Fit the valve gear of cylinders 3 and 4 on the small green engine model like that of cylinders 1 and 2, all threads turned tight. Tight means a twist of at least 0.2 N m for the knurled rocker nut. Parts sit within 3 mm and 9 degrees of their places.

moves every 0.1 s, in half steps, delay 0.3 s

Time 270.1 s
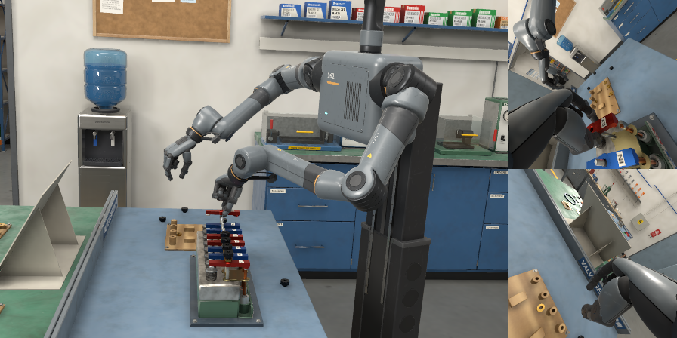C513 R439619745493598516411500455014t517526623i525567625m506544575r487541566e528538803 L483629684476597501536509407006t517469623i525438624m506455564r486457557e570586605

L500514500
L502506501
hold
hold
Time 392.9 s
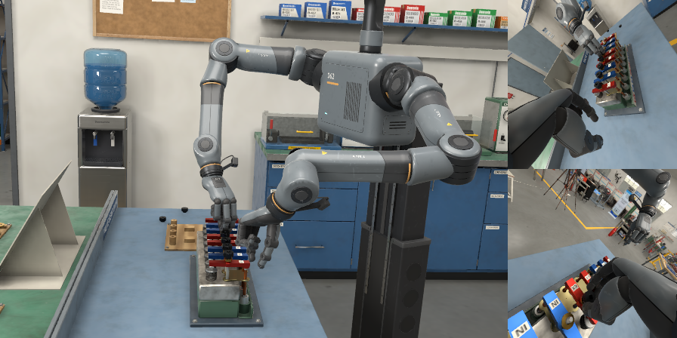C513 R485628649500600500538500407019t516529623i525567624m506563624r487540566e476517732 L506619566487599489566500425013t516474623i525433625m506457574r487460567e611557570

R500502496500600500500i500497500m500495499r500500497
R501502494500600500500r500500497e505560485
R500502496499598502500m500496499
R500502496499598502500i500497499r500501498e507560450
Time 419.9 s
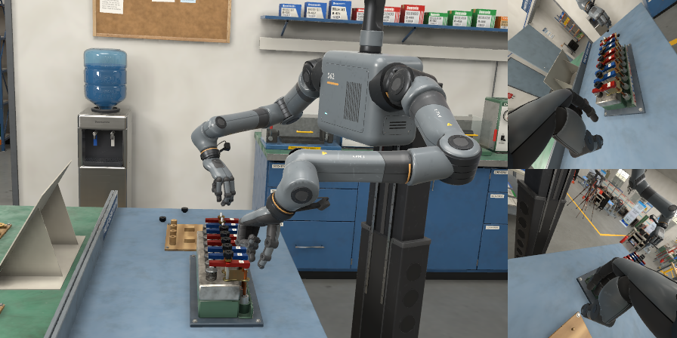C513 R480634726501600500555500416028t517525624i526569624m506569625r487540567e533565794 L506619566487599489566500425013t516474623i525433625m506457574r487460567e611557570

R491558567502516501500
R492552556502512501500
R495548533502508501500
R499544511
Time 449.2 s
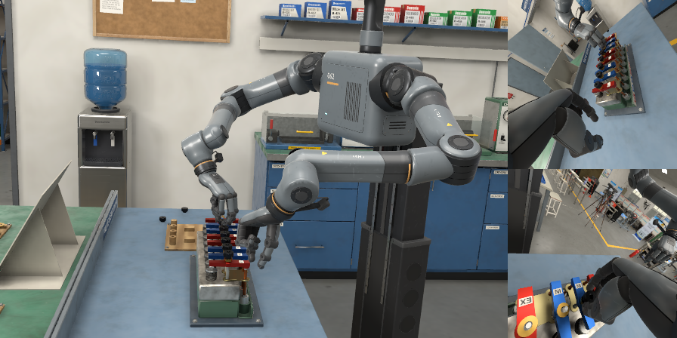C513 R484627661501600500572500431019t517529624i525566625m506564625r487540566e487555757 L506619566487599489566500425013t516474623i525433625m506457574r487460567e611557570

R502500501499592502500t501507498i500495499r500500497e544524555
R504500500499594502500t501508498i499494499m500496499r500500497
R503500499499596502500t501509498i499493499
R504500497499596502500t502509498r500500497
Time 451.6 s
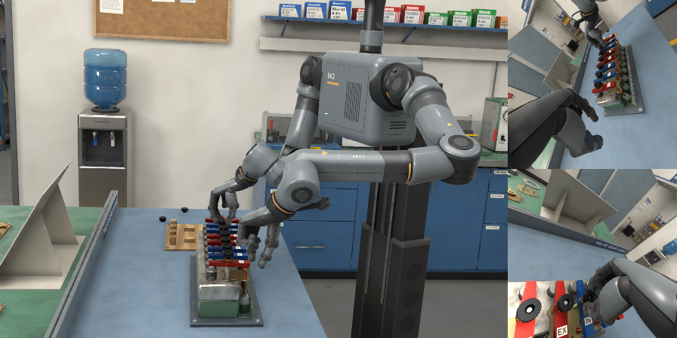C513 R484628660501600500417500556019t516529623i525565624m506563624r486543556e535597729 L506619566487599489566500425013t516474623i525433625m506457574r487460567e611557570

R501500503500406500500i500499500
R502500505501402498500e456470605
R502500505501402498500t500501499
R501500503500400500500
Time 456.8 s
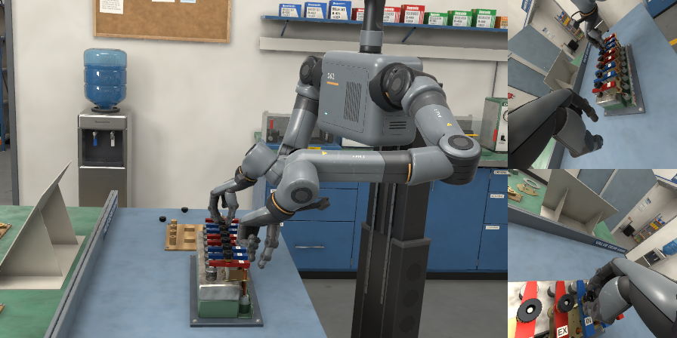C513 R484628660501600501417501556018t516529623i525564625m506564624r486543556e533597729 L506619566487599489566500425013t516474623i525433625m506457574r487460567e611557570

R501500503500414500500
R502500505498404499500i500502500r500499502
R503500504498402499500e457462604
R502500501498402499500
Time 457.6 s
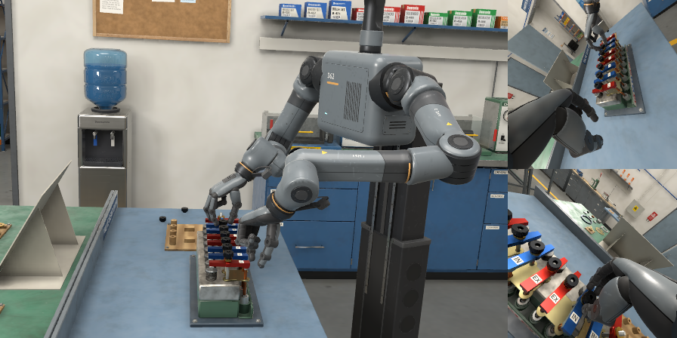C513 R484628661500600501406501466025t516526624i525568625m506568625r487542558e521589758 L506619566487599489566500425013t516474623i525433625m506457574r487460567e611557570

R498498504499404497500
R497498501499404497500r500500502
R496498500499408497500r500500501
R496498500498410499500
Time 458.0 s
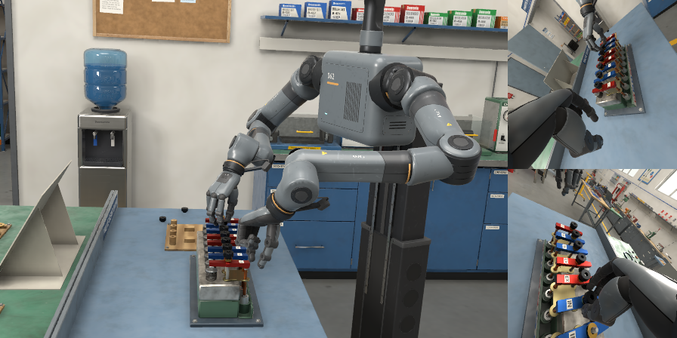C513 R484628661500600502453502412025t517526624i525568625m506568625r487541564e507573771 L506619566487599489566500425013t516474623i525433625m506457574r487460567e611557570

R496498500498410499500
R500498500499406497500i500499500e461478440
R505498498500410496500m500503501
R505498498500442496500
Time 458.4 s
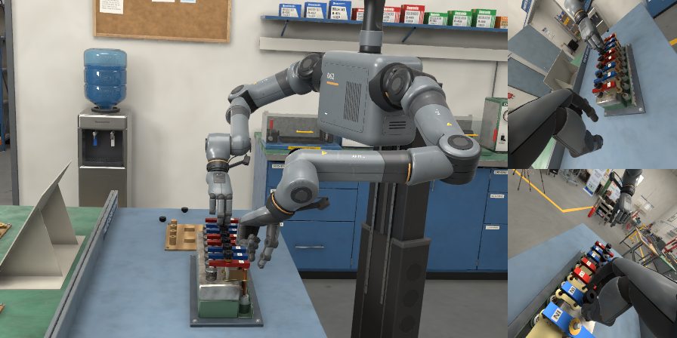C513 R483628661499600501521502402025t517526624i525569625m506567624r487540566e491553768 L506619566487599489566500425013t516474623i525433625m506457574r487460567e611557570

Rm500502501
R502498501
Rm500500499
Rt500503500i500497500m500496499
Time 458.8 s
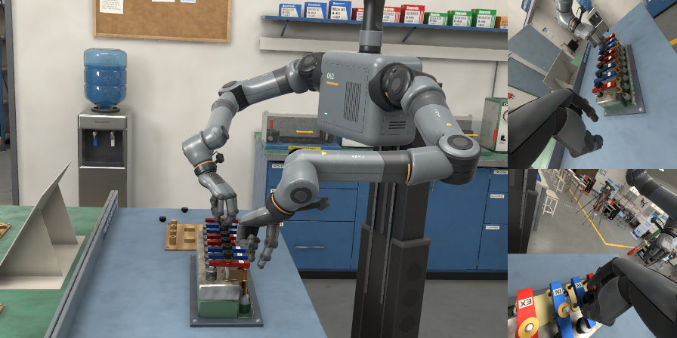C513 R484628661501600500572499431025t517526624i525568625m506568625r487540566e485551756 L506619566488599489566500425013t516474623i525433625m506457574r487460567e611557570

Rt500505500i499495500m500494500
R498500499502502501500i499495500
R498500499501506503500t500501500i500499500m500500499
R499502502499516502500t500505499i500497499m500499499r500500499
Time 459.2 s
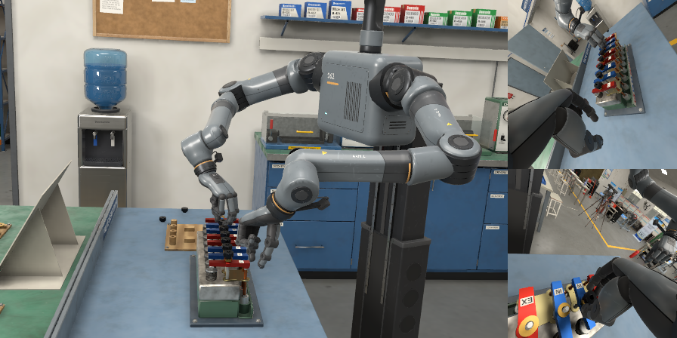C513 R484628661501600500573499431024t517527624i525567625m506568624r487540566e485551756 L506619566487599489566500425013t516474623i525433625m506457574r487460567e611557570

R499502502500548500500t501509497i500495498m500497498r500500497
R499502502500580500500
R500502500499590502500t501507498i500496499r500500497e541526561
R498502499499590502500t501508498i500495499r500500497
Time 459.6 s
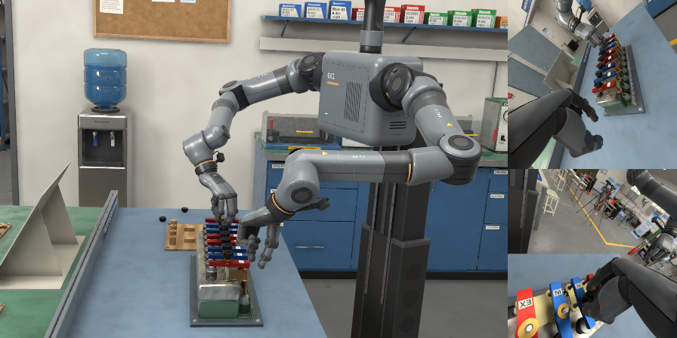C513 R484628661500600501569500427020t517529624i525565625m506565624r487540566e485551758 L506619566487599489566500425013t516474623i525433625m506457574r487460567e611557570

R501500498500594500500t501509497i499494498m500496498e566572542
R501502498500596500500r500500497
R501502498499598502500t501509498r500500497
R498500499501598503500
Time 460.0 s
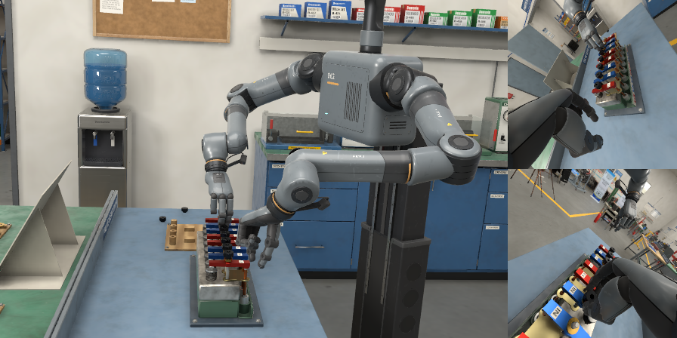C513 R484628661500600501513501401018t517531623i525565625m506565624r487540562e493555769 L506619566487599489566500425013t516474623i525433625m506457574r487460567e611557570

R498500499501598503500r500501498
R499500497501598503500
R498500499501598503500e557570426
R496500498502598501500t502510497m500497499r500501499
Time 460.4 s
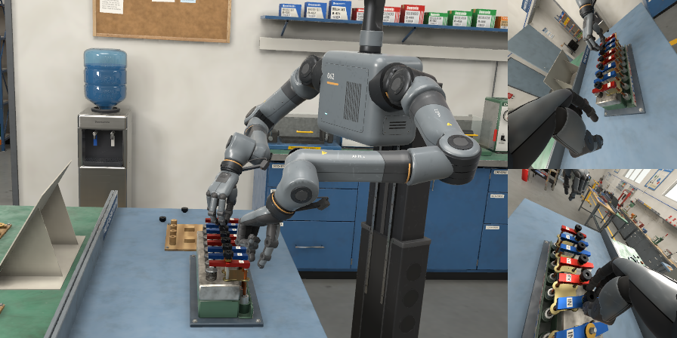C513 R484628661501600501444501417018t517530623i525565624m506564624r487540559e510575770 L506619566487599489566500425013t516474623i525433625m506457574r487460567e611557570

R496500498502598501500
R498500499502596501500e542536398
R498500499502596501500
R496500498502594501500e524512398
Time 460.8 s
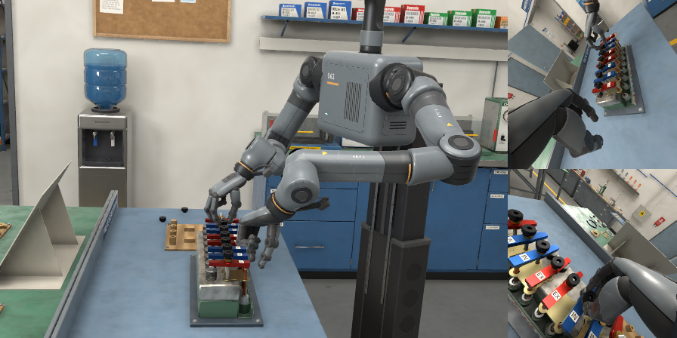C513 R484628660501600500403501476018t517530623i525564624m506564623r487542558e523591755 L506619566487599489566500425013t516474623i525433625m506457574r487460567e611557570

R498500499502564501500
R499500502502524501500
R499500502
R499500502500500500500
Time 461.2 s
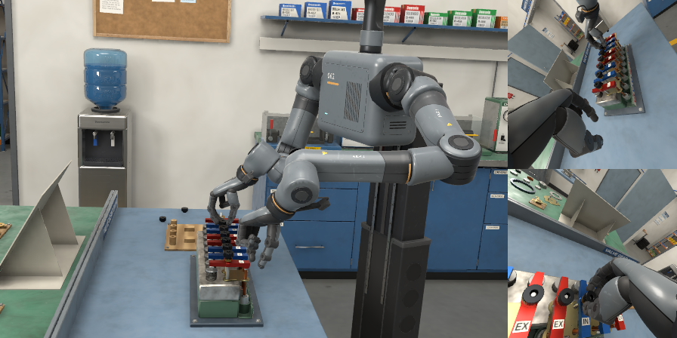C513 R484628660501600500412501547018t517530623i525564624m506564624r487542557e531597733 L506619566487599489566500425013t516474623i525433625m506457574r487460567e611557570

Rt501508498i500496499r500501499
Rt500504499i500498500m500499500
R497500501500498500500t500499500i500501500m500501500r500499500
R499500502500496500500t500499500i500501500r500499501
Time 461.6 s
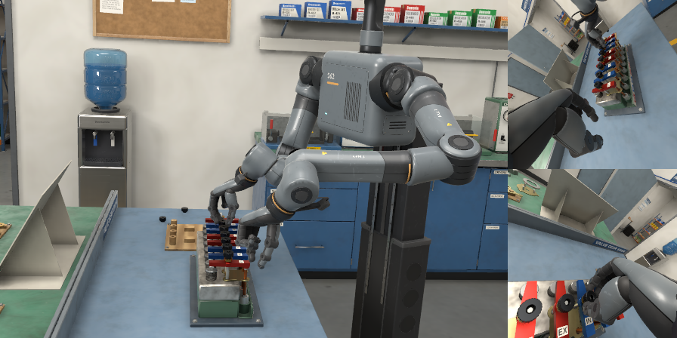C513 R484628660501600501418500557018t517530623i525564624m506564624r487542557e532597730 L506619566487599489566500425013t516474623i525433625m506457574r487460567e611557570

R499500502500490500500t500499500i500502500m500502500
R500500500500462500500
R500500500500426500500e469488580
R501500503500408500500i500499500
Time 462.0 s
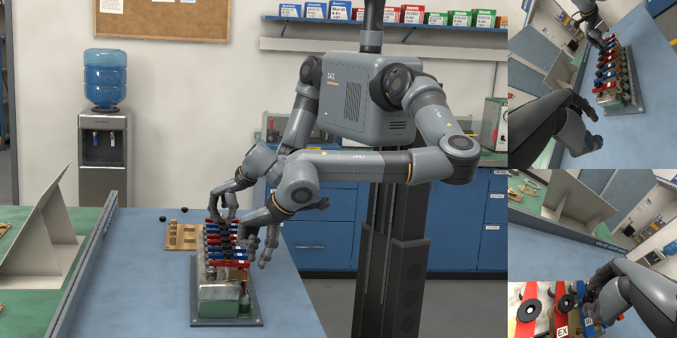C513 R484628660501600501417500556021t516528623i525565624m506565624r487542557e531597730 L506619566487599489566500425013t516474623i525433625m506457574r487460567e611557570

R502500505498402499500i500499500m500499500
R502500505499402497500e452456604
R501500503499402497500
R500500500498402499500
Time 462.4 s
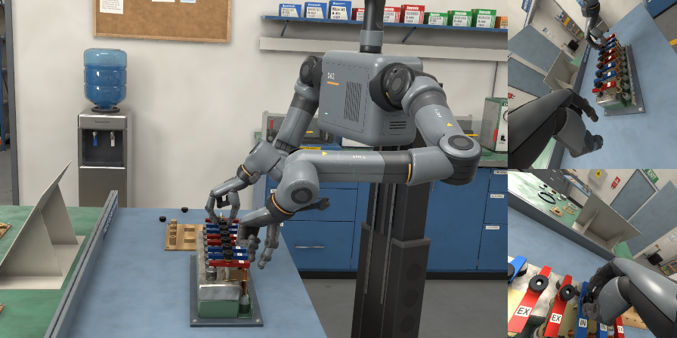C513 R483628660500600501401500512023t517527623i525566624m506567624r487542557e526594744 L506619566487599489566500425013t516474623i525433625m506457574r487460567e611557570

R500498500498402499500e440424571
R500498500498400499500
R499498502499400497500
R499498502499404497500
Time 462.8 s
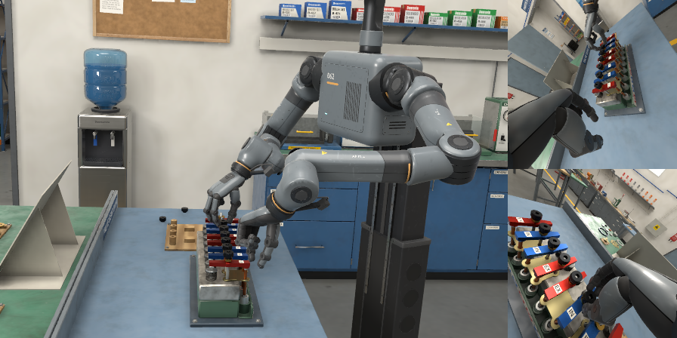C513 R484628661500600502418501443022t517527623i525566624m506566624r487542557e516583764 L506619566487599489566500425013t516474623i525433625m506457574r487460567e611557570

R497498501497406496500
R497498501499408497500
R496498503499410497500i500499499
R497498501499410497500e456464445
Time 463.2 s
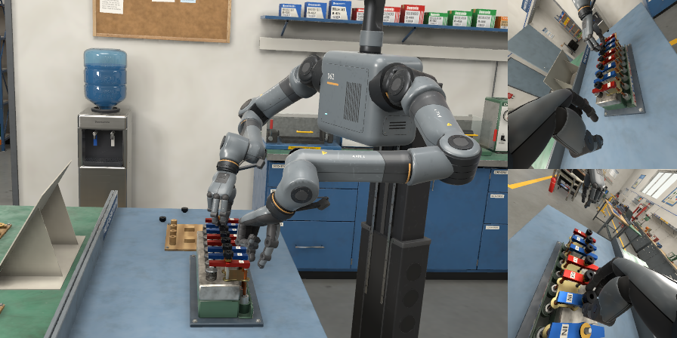C513 R484628661499600502478502402022t516527623i525566625m506566624r487542557e500564771 L506619566487599489566500425013t516474623i525433625m506457574r487460567e611557570

R501498498499404497500m500502500
R504498500499424497500i500496499
R506498501499462497500i500495499m500504501
hold
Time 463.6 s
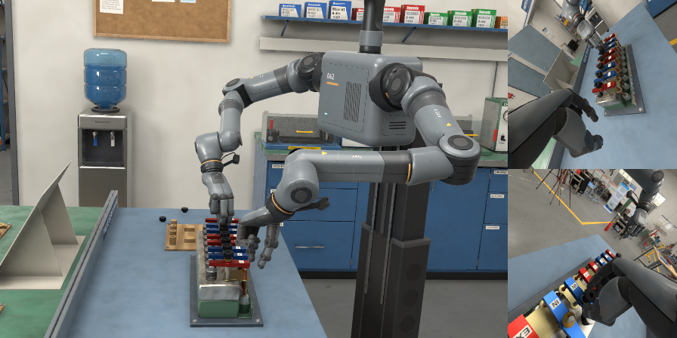C513 R483628661500600501545501411022t516528623i525569624m506564623r487542557e487550763 L506619566487599489566500425013t516474623i525433625m506457574r487460567e611557570

Ri500497499
Rm500499500
Ri500498500
Rt500502500i500503501m500498500r500498509
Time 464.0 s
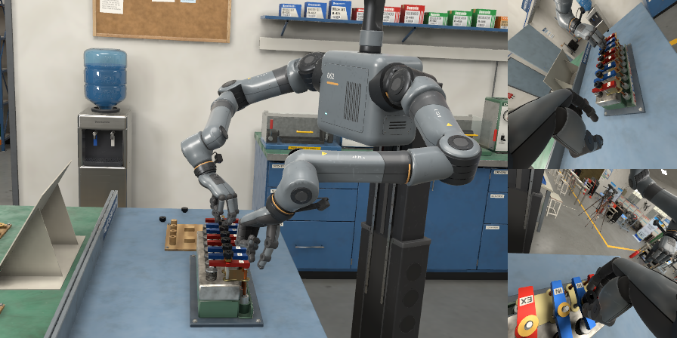C513 R484628661501600500573499432022t516528623i525565624m506567624r487542557e485550756 L506619566487599489566500425013t516474623i525433625m506457574r487460567e611557570

Rt500504500i500504501m500496500
R498500499502502501500
R500500500502506501500t501500500i500500501m500501500
R500500500500516500500t501503499i500497500m500499499
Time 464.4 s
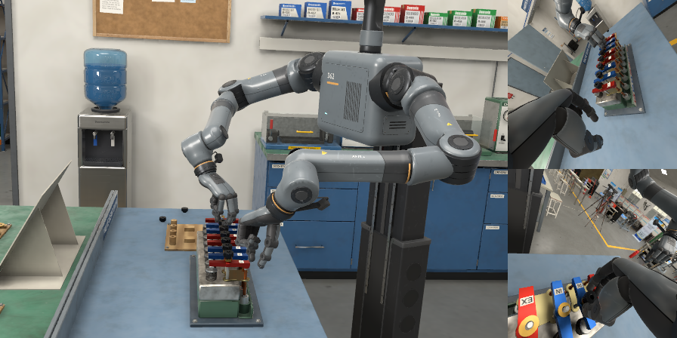C513 R484628661501600500573499431021t517528623i525565624m506566624r487541559e485550756 L506619566487599489566500425013t516474623i525433625m506457574r487460567e611557570

R501500503500546500500t501507498i500495499m500497498r500500497
R501502503501576503500
R502502501499588502500t501507498r500500497e538522559
R502502501500590500500t502509498i500496499m500497500r500500497e553552556
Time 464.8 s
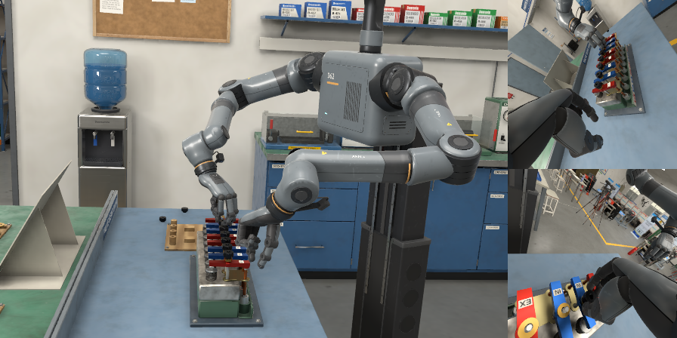C513 R484628661501600501569500427021t517529623i525567625m506565624r487540566e485550757 L506619566487599489566500425013t516474623i525433625m506457574r487460567e611557570

R503500499500592500500i500495499m500496499r500500497
R504500497499596502500t502509498m500495499
R504500497499598502500i500494499r500500497
R502500496499598502500t502510497
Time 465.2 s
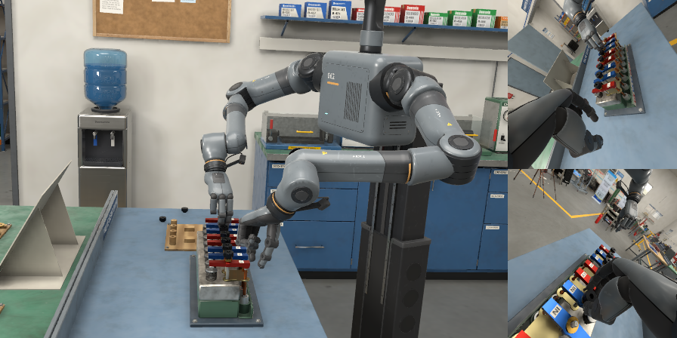C513 R484628661501600502515501401018t516531623i525567624m506565624r487540563e492554768 L506619566487599489566500425013t516474623i525433625m506457574r487460567e611557570

R502502496499598502500
R500502496501598503500r500501498
R499500497502600501500
R499500497502598501500e552562414
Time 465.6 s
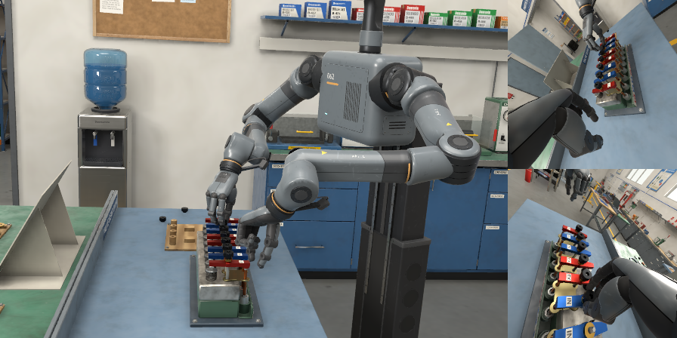C513 R484628661501600501446501416017t516531623i525566625m506563624r487540559e508573770 L506619566487599489566500425013t516474623i525433625m506457574r487460567e611557570

R497502496501598503500t503511497i500496499r500502499
R497500496501598503500
R497500496502598501500e537528391
R497500496503596499500e524514394
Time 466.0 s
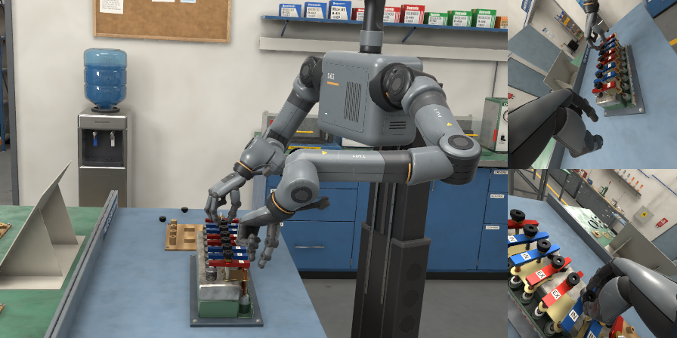C513 R484628661502600500403502474017t516530623i525565624m506563624r487541557e522590756 L506619566487599489566500425013t516474623i525433625m506457574r487460567e611557570

R497500496503570499500
R496500498502530501500
hold
hold
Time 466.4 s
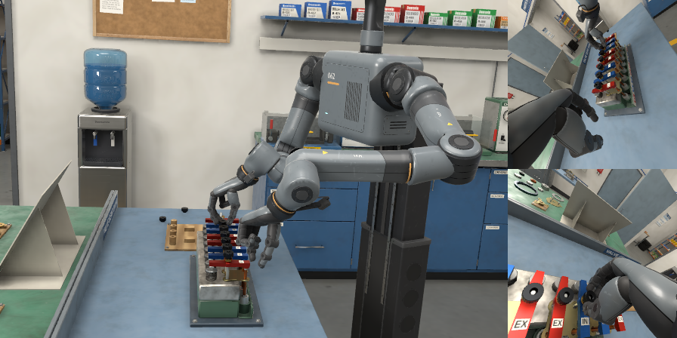C513 R484628660501600500411501545017t516530623i525565624m506563624r486543556e530596735 L506619566487599489566500425013t516474623i525433625m506457574r487460567e611557570

Rt502508498i500498499m500498499
R496500498503498499500t500502500i500499500m500499500
R496500498503494499500t500499500i500501500m500501500
R498500499500486500500t500499500i500502500m500502500
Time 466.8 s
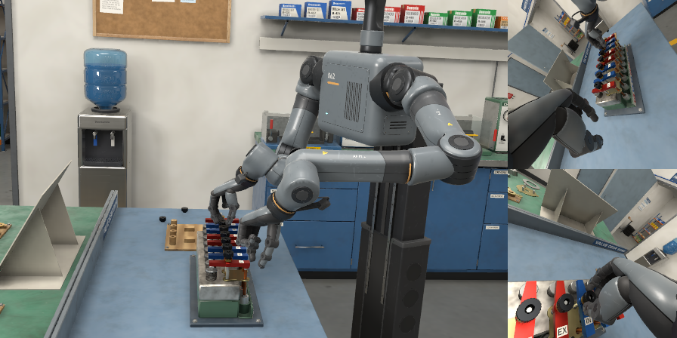C513 R484628660500600500418500557018t516530623i525565624m506563624r486543556e531597730 L506619566487599489566500425013t516474623i525433625m506457574r487460567e611557570

R500500500498456499500t500499500i500502500m500502500
R499502502501422498500i500501500
R501502503501404498500
R503500504500402500500e454464605
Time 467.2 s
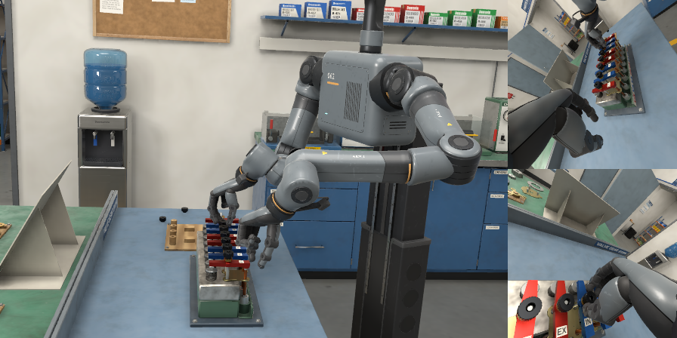C513 R484628660500600501415500552021t515528623i525566624m506565624r486543556e530596732 L506619566487599489566500425013t516474623i525433625m506457574r487460567e611557570

R502500505498402499500t500500499
R501500503499402497500
R499500502499402497500m500501500e444432580
R499500502498402499500m500502500r500499503
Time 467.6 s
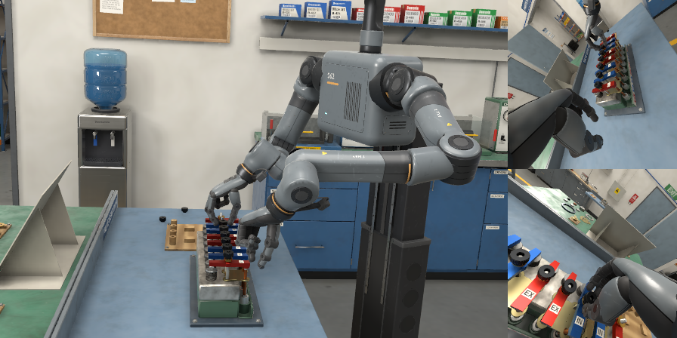C513 R484628660500600501400500490023t516527623i525567624m506565624r486543556e523592751 L506619566487599489566500425013t516474623i525433625m506457574r487460567e611557570

R499498502498402499500t501499501r500499505
R499498502498402499500i500501500r500498506
R497498501499404497500r500499506
R495498502499406497500r500499505
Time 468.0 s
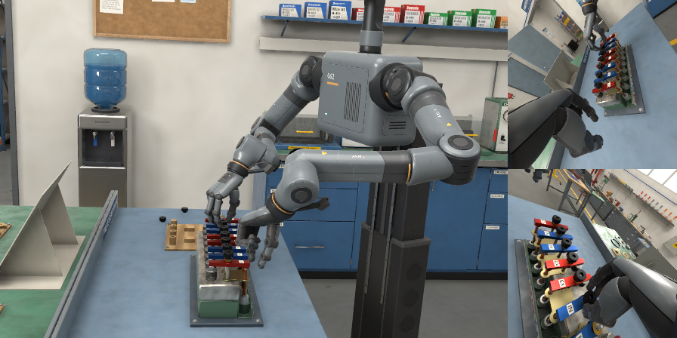C513 R484628661500600501433501426023t516527623i525567624m506566624r486542557e512578768 L506619566487599489566500425013t516474623i525433625m506457574r487460567e611557570

R493500501501408498500
R494500499500410500500r500500502
R498498499501410498500r500500501
R503498499500406496500m500504501
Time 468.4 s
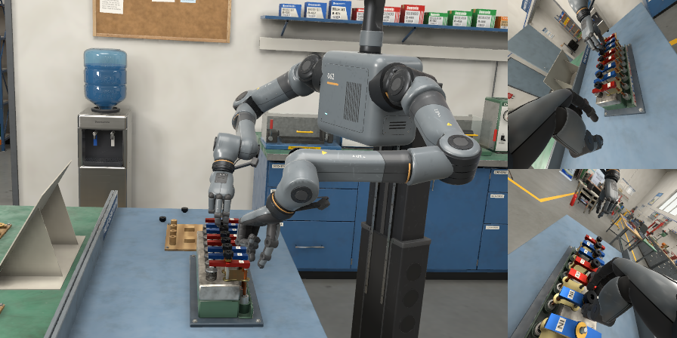C513 R484628661500600501499501400025t517526624i525568624m506567624r487541564e495558770 L506619566487599489566500425013t516474623i525433625m506457574r487460567e611557570

R507498499500430496500i500497500
R507498499499468497500i500496500m500506502
R503498499500492500500i500498500m500503501
Rm500500501
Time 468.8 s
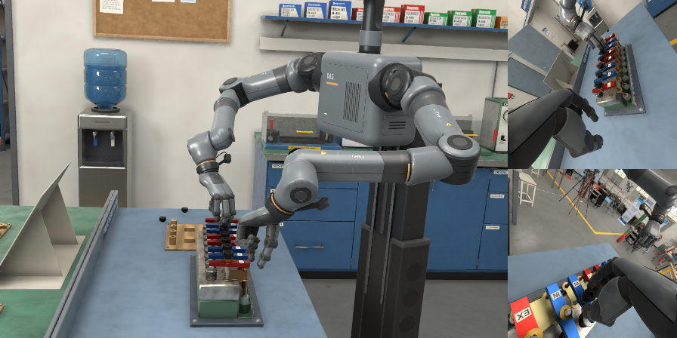C513 R483628661500600501562501422025t517526624i526571625m506564623r487540566e485549759 L506619566488599489566500425013t516474623i525433625m506457574r487460567e611557570

Ri500501500m500498500
hold
Rt500504500i500496500m500495499
R500500500500502500500t500505500i499495500m500494499
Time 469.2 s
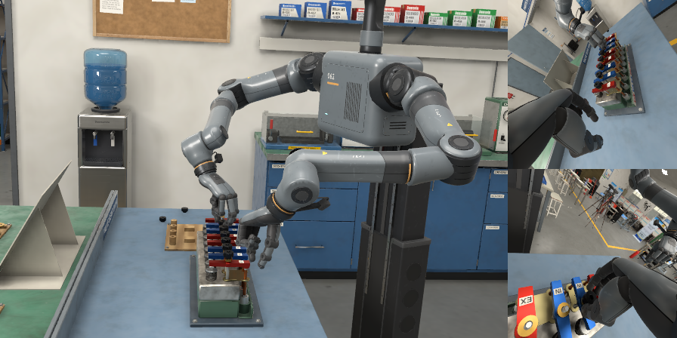C513 R484628661501600500573499432026t517526624i525567625m506569625r487540566e484550756 L506619566487599489566500425013t516474623i525433625m506457574r487460567e611557570

R500498500500504500500i499494500m500494500
R499500502502508501500t500501500i500498500m500499500
R499500502502520501500t501506498i500497498m500498498r500500499
R498502504499552502500t501509497i500496498m500497498r500500497
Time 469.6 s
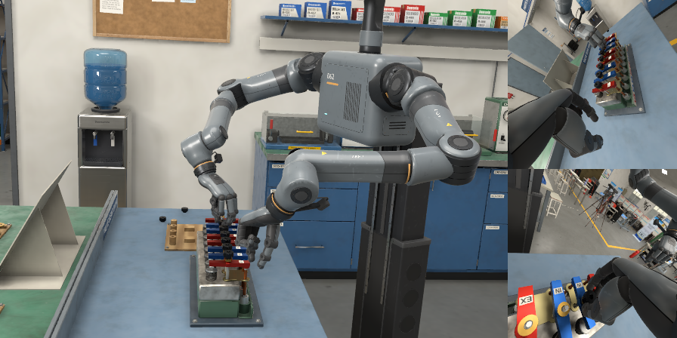C513 R484628661501600500573499431020t517529624i525566625m506565625r487540566e484550756 L506619566487599489566500425013t516474623i525433625m506457574r487460567e611557570

R498502504499580502500t501508498e527504558
R499502502500590500500r500500497e544532560
R498504499500590500500t503508498i500495499m500496498r500500497
R501502498500592500500t502509498i499493499m500494498
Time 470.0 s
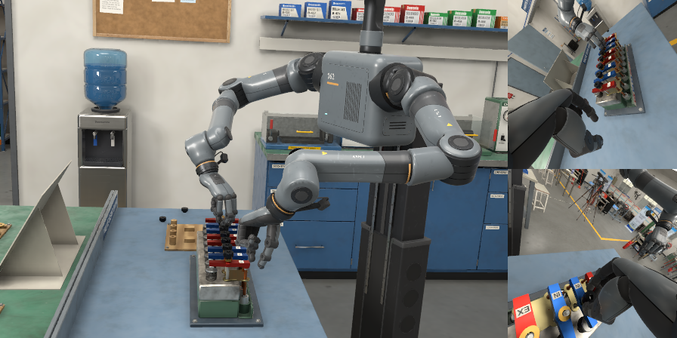C513 R484628661501600501558501418018t516530623i525565624m506563624r487540565e485549760 L506619566487599489566500425013t516474623i525433625m506457574r487460567e611557570

R501502498499596502500r500500497
R501502498501598503500
R501502498501600503500t501510497i500495498m500496498r500501497
R501502498501600503500
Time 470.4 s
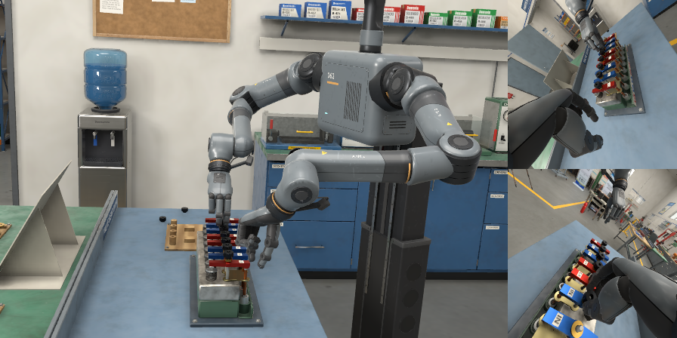C513 R484628661501600501494501400017t517530623i525565625m506564624r487540561e496558771 L506619566487599489566500425013t516474623i525433625m506457574r487460567e611557570

R498502499501600503500
R498502499502598501500r500501498
R498500499502598501500e550562413
R498500499502598501500
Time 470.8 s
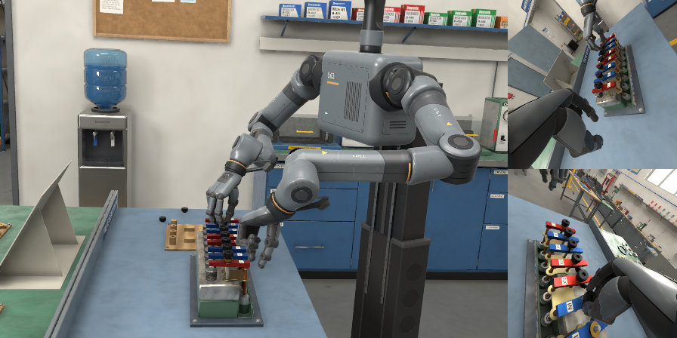C513 R484628661501600501429501430017t516530623i525564624m506564624r487541558e513579767 L506619566487599489566500425013t516474623i525433625m506457574r487460567e611557570

R498500499501598503500
R498500499502598501500e539528392
R498500499502596501500
R498500499502562501500
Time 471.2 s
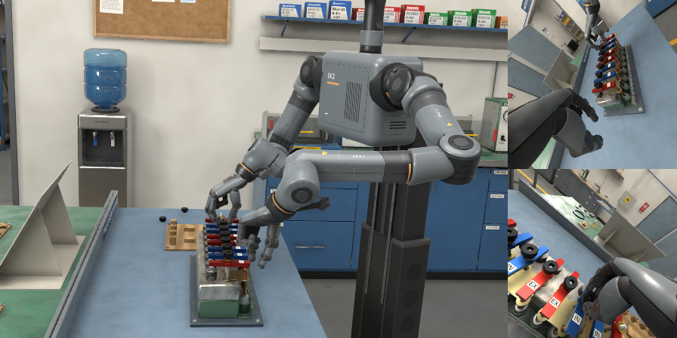C513 R484628660501600500400501496017t516530623i525564624m506563624r486542556e524593750 L506619566487599489566500425013t516474623i525433625m506457574r487460567e611557570

R500500500503524499500
hold
hold
Rt504511497r500501500
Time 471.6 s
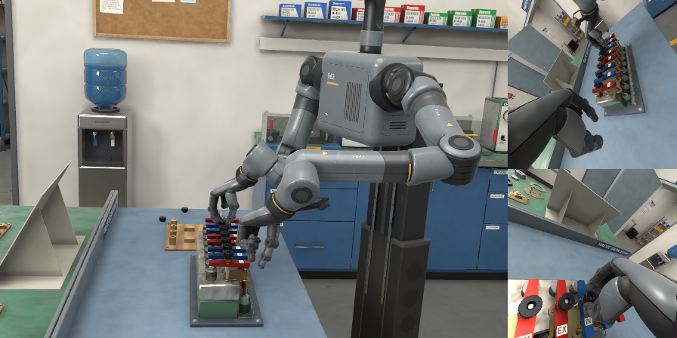C513 R484628660501600500416501555018t515530623i525564624m506564624r486542556e532597731 L506619566487599489566500425013t516474623i525433625m506457574r487460567e611557570

hold
Rt502506499i500498500m500498500
R499500502500498500500t500501500i500499500m500499500r500499500
R499500502500496500500t499499500i500501500m500501500
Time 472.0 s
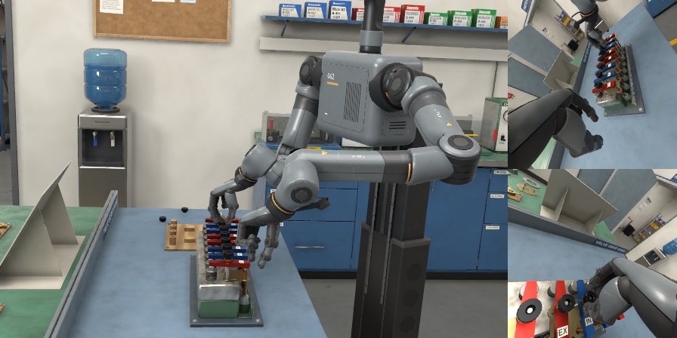C513 R484628660501600500418501557018t515530623i525564624m506564624r486542556e532597730 L506619566487599489566500425013t516474623i525433625m506457574r487460567e611557570

R500500500500496500500t500499500i500502500m500502500e492496507
R500500500500480500500t500499500
R500500500500448500500
R501502503500424500500
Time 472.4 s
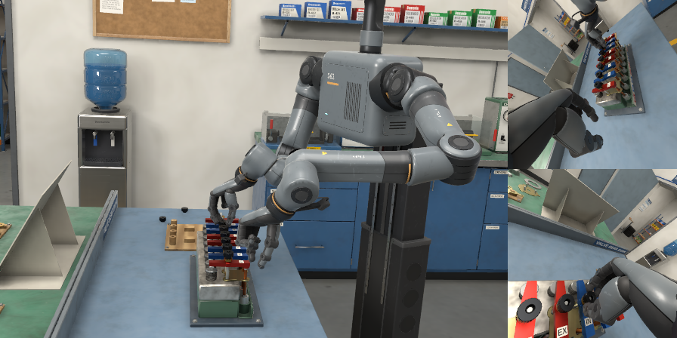C513 R484628660501600501417501555020t515528623i525564624m506564624r486542556e532597730 L506619566487599489566500425013t516474623i525433625m506457574r487460567e611557570

R501500503498418499500e463478591
R501500503498416499500t500499500r500500502
R501500503498416499500
R501500503498416499500
